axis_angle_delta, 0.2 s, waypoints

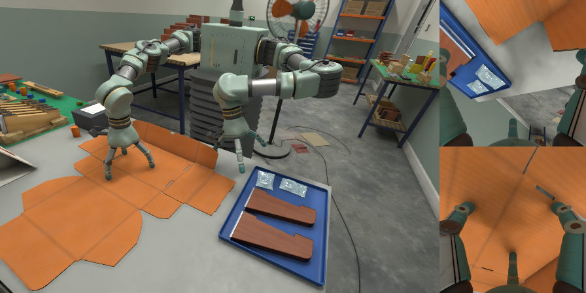R 655 -75 15, 0 0 -100, -100 4 0, 139, tips 0 -78 146, 67 39 146, -67 39 147. L 466 259 56, 3 32 -95, -7 -94 -32, 142, tips 0 104 131, 91 -52 132, -91 -52 132. Base. Camera 1034 425 476, -77 -34 -55, -45 89 8

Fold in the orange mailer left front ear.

right position: -0.3 0.0 -2.4; rotation: -0.69 -0.36 0.62 0.2; gripper: 13.5; thumb: 0.0 0.4 0.1; index: 0.0 -0.2 0.1; middle: -0.1 -0.4 0.1
left position: 1.7 0.0 -0.7; rotation: 0.37 0.17 0.91 1.6; index: 0.1 -0.1 0.0; middle: 0.0 0.0 0.0
base: 0.0 0.0 0.0
